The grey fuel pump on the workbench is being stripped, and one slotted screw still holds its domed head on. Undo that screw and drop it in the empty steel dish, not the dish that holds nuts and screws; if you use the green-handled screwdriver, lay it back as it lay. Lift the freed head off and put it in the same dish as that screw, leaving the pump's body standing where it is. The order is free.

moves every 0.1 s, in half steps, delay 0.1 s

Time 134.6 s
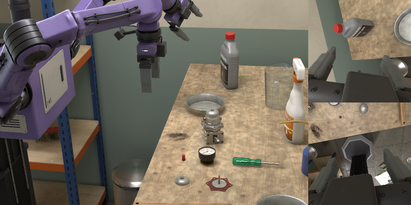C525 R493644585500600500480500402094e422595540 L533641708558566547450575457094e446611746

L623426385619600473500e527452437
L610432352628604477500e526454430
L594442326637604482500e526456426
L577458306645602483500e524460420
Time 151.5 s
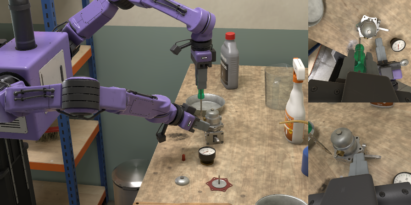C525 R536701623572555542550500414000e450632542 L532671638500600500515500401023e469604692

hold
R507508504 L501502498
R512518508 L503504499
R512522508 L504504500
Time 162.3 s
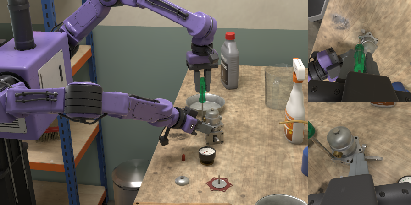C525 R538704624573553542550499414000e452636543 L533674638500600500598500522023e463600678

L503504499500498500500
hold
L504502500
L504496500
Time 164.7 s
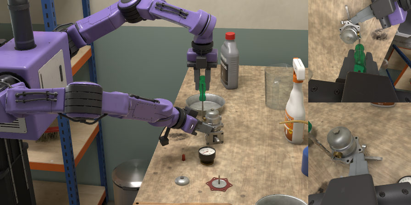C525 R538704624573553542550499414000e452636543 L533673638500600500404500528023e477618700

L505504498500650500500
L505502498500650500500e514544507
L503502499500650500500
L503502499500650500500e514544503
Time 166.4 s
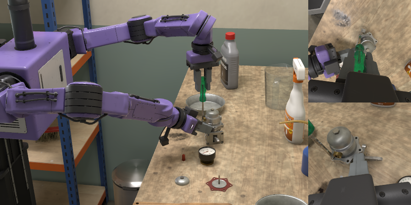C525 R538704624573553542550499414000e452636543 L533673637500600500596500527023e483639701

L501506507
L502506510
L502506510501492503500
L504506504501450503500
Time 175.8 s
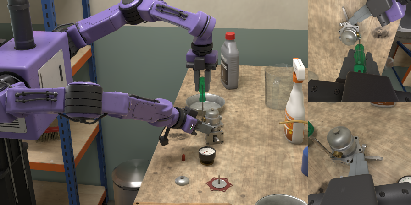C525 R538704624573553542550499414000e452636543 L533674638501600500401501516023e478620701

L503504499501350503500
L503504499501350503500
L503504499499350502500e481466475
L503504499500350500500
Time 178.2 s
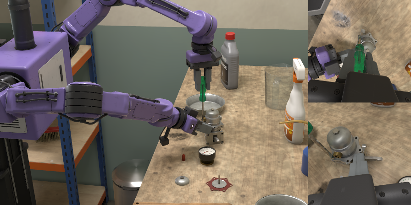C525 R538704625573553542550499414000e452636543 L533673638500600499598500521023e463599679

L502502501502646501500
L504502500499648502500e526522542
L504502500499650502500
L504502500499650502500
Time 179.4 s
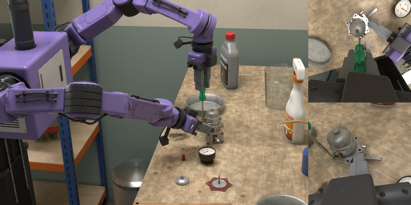C525 R538704625573553542550499414000e452636543 L533672638500600500425500434023e474612697

L504502500500650500500
L504502500500650500500e517538515
L503504499500650500500
L503504499500650500500e519544512
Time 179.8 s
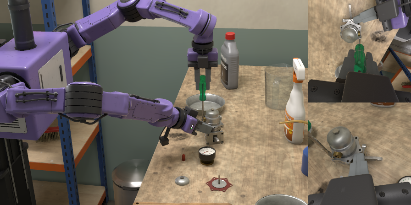C525 R538704625573553542550499414000e452636543 L534672638500600500402500518023e477618700

L504504500500648500500
L505502498500650500500
L504502500500650500500e513540505
L503502499500650500500
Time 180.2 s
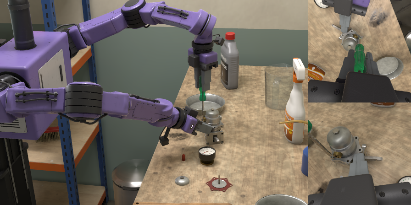C525 R538704625573553542550499414000e452636543 L534672638500600500452500588023e480625701

L503504499500650500500
L503502499500650500500e508540502
L503502499500650500500
L503502499500650500500e508544497
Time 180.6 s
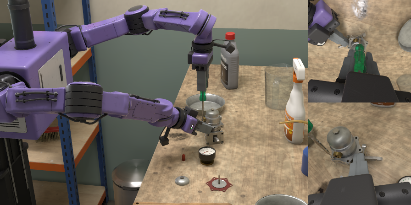C525 R538704625573553542550499414000e452636543 L534672637500600500540500592023e482632702

L503502499500640500500
L503504499500600500500
hold
hold
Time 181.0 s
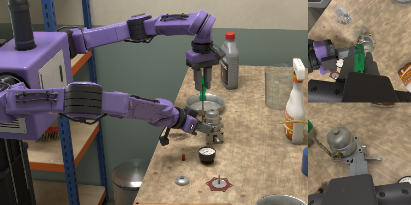C525 R538704625573553542550499414000e452636543 L534672637500600500594500534023e483638701

L503502499
hold
hold
L504506500
L504512500500502500500
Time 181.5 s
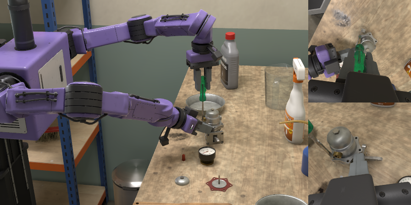C525 R538704625573553542550499414000e452636543 L533673637500600500596500527023e483639701

L503512504
L501508507
L500508509
L502508510501492503500
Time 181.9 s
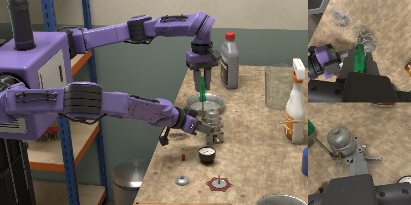C525 R538704624573553542550499414000e452636543 L533673638501600499596499526023e483639702

L503508504501450503500e499492502
L505506498501402503500e497476496
L506504496504366502500
L505504498502352501500e492460498
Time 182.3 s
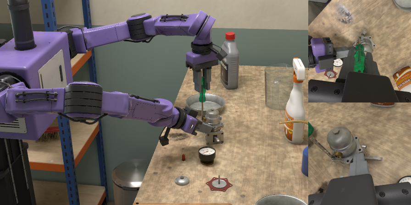C525 R538704625573553542550499414000e452636543 L533674638500600499582500558023e483638703

L504504500502350501500
L504504500500350500500e490464502
L504504500499350502500
L504504500500350500500e490464497
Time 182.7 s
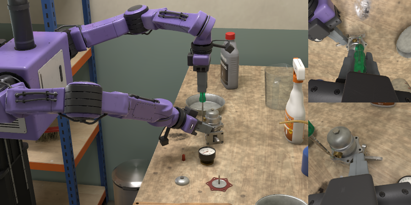C525 R538704625573553542550499414000e452636543 L533674638501600500506500600023e482631703

L504504502500350500500
L504504502500350500500e491464491
L504504502499350502500
L504504500501350503500
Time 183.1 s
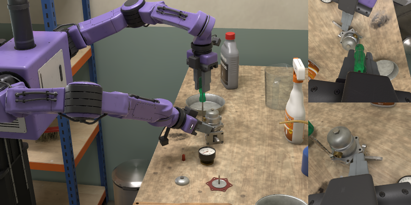C525 R538704624573553542550499414000e452636543 L533674638501600500425501567023e480624702

L504504500501350503500e486464484
L503504499502350501500
L503504499500350500500
L503504499500350500500e482464482
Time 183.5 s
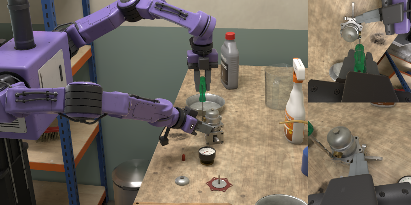C525 R538704624573553542550499414000e452636543 L533674638500600500401500483023e477617700

L503504499500350500500
L504504500499350502500
L504504500499350502500e480468472
L503504499499350502500
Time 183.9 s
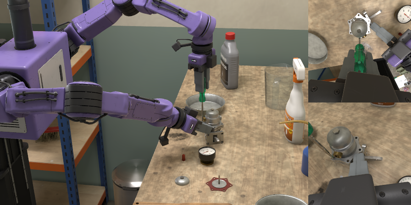C525 R538704625573553542550499414000e452636543 L533674638500600500452500412023e474611696

L503504499502350501500e480472470
L503504499502350501500
L503504499502350501500
L504504500500350500500e479476462
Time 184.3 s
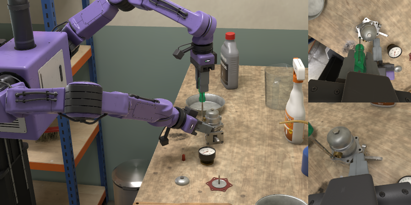C525 R538704625573553542550499414000e452636543 L533674638500600500539500408023e470605691

L504504500500352500500
L504504500500352500500
L504504500500350500500
L504504500502358501500e480488459
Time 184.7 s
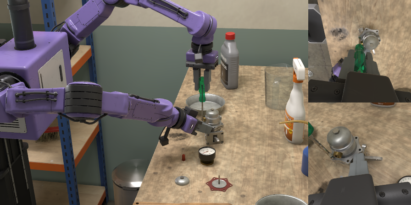C525 R538704625573553542550499414000e452636543 L533673638500600499596500473023e466601684

L504504500502400501500
L504504500502448501500
L504504500500484500500
hold
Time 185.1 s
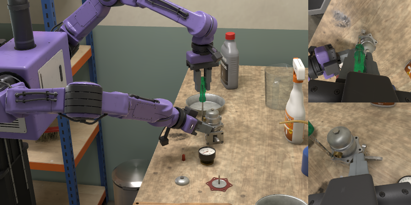C525 R538704624573553542550499414000e452636543 L533673638500600500596500528023e463600679

hold
L503498499
L503492499500510500500
L503490499500552500500
L503494499500600500500
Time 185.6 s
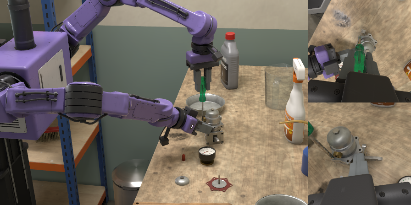C525 R538704625573553542550499414000e452636543 L533673638500600500596500528023e463599679

L502500501502634501500
L504502500502646501500e526520542
L504502500499648502500
L504502500499650502500
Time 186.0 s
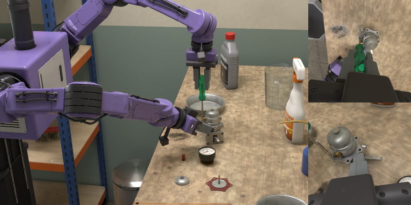C525 R538704625573553542550499414000e452636543 L533672638500600500592500462023e465601684

L504502502499650502500
L502502501500650500500e524528537
L502502501500650500500
L504502502500650500500
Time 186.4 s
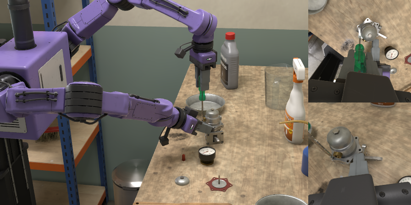C525 R538704625573553542550499414000e452636543 L533672638500600500527500404023e470605690

L504502500500650500500e521536529
L504502500500648500500
L504504500500648500500
L504502500500650500500e521538522
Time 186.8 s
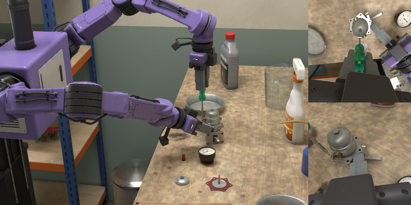C525 R538704625573553542550499414000e452636543 L533672638500600500442500419023e474611696

L504502500500650500500
L504502500500650500500
L504502500500650500500e517540515
L504502497500650500500
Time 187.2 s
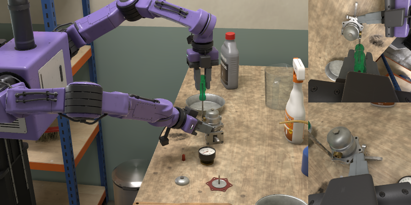C525 R538704625573553542550499414000e452636543 L534672638500600500400500495023e477617699

L503502499500650500500
L504504500500650500500e515540510
L503504499500650500500
L503504499500650500500e515546505
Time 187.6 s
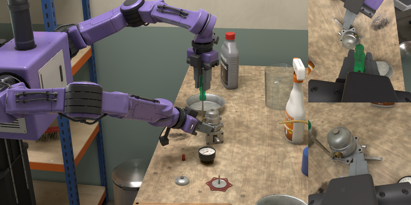C525 R538704625573553542550499414000e452636543 L534672638500600500434500575023e479624701

L504502497500650500500
L504502497500650500500
L504502500500650500500e510540498
L503502499500650500500
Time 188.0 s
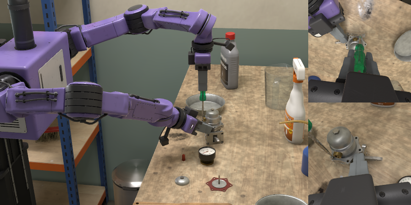C525 R538704625573553542550499414000e452636543 L534672637500600500518500598023e482631702

L503502499500650500500
L503502499500640500500e507540495
L503502499500600500500
hold
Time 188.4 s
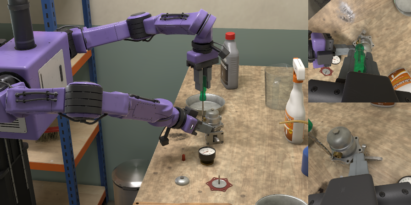C525 R538704625573553542550499414000e452636543 L534672637500600500588500548023e483637701

hold
hold
hold
L503508499
L503512499
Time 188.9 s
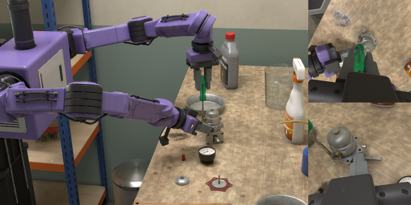C525 R538704625573553542550499414000e452636543 L534672637500600500596500527023e484640701

L503512504500502500500
L501508507
L502508510
L502508510501492503500
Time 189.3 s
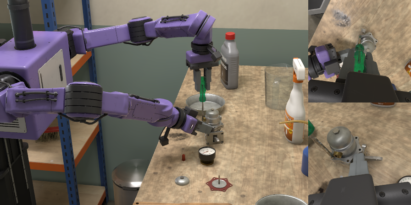C525 R538704624573553542550500414000e452636543 L533673637501600499596499527023e484640702

L504508504501450503500
L507506499501402503500e496474498
L506504496504366502500
L505504498504352502500e493462496
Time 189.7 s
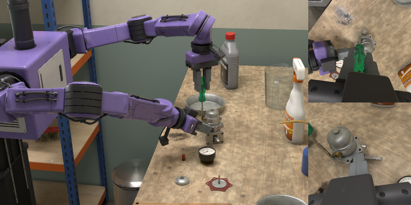C525 R538704625573553542550499414000e452636543 L533673638500600498587501549023e483639703

L504504500502350501500
L505504503500350500500
L505504503500350500500e491462500
L504504502502350501500
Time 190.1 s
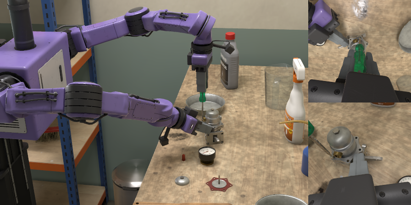C525 R538704625573553542550499414000e452636543 L533673638501600499517501599023e482631703

L504504500502350501500
L504504502502350501500e488462492
L504504502502350501500
L504504502499350502500
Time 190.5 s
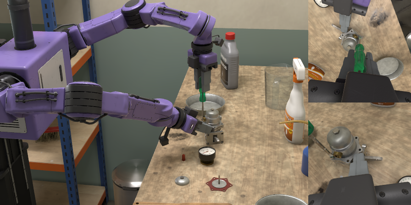C525 R538704625573553542550499414000e452636543 L533673638501600500433501575023e480624702

L503504499499350502500e485462486
L503504499500350500500
L503504499502350501500e485466481
L503504499501350503500
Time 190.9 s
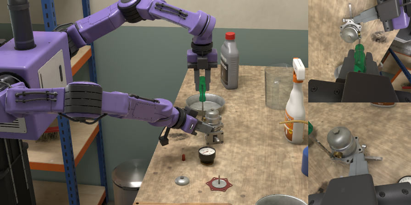C525 R538704625573553542550499414000e452636543 L533673638501600500400501494023e477618700

L503504499499350502500
L503504499499350502500e483466476
L503504499500350500500
L503504499499350502500
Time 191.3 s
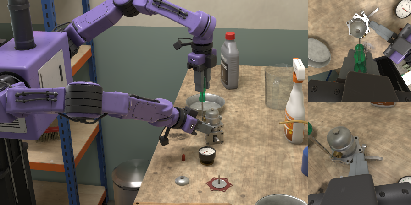C525 R538704625573553542550499414000e452636543 L533673638500600500443500418023e474611696

L503504499499352502500e480470470
L504504497499352502500
L504504497502350501500e481476466
L505504498502350501500
